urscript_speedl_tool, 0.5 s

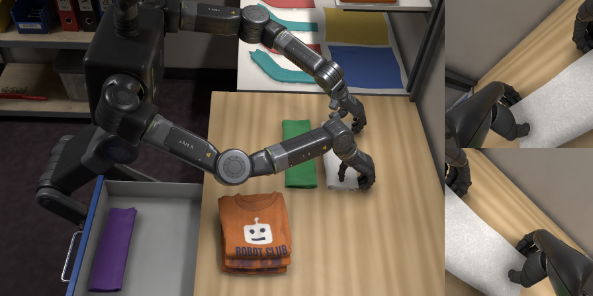R 387 1191 973, -12 99 -1, 99 12 3, 42, tips 15 17 125, 21 74 125, 4 75 125, -13 73 122, -28 75 109. L 403 1191 1184, -10 99 1, -99 -10 11, 47, tips 15 -15 124, 21 -76 125, 4 -76 125, -12 -77 121, -28 -77 109. Base. Camera 2009, 0 74 68, 100 0 0

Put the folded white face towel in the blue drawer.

speedl(in_tool([0.000, -0.001, 0.003, 0.00, 0.00, 0.00]), a=5) # right
rq_move(210) # right
set_thumb([0.000, 0.010, 0.001]) # right
set_index([0.000, -0.018, 0.000]) # right
set_middle([0.000, -0.016, 0.001]) # right
set_ring([0.000, -0.021, 0.000]) # right
set_little([0.000, -0.017, 0.000]) # right
speedl(in_tool([0.000, 0.001, 0.001, 0.02, 0.00, 0.00]), a=5) # left
rq_move(193) # left
set_thumb([0.000, -0.007, 0.001]) # left
set_index([0.000, 0.016, 0.000]) # left
set_middle([0.001, 0.019, 0.000]) # left
set_ring([0.000, 0.017, 0.000]) # left
set_little([0.000, 0.020, 0.000]) # left
set_base([0.000, 0.000, 0.000])
